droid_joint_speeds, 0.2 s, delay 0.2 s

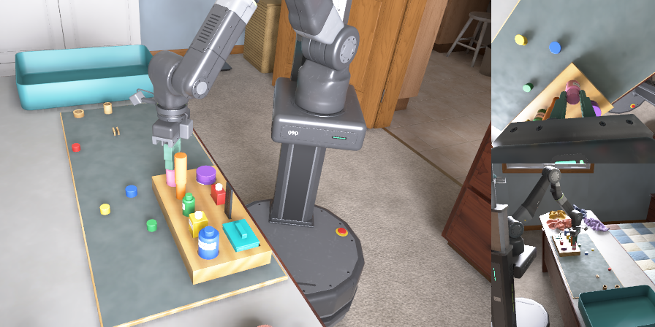R joints 40 49 91 0 39 60, 389 -362 820, 0 0 -100, -98 17 0, 24. Torso joints 456. Base. Camera 1246 -162 1400, -83 -3 -55, -8 99 8

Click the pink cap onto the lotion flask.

[0.01, 0.04, 0.00, 0.00, -0.04, -0.01, 0.88, -0.002, 0.000, 0.000, 0.00]
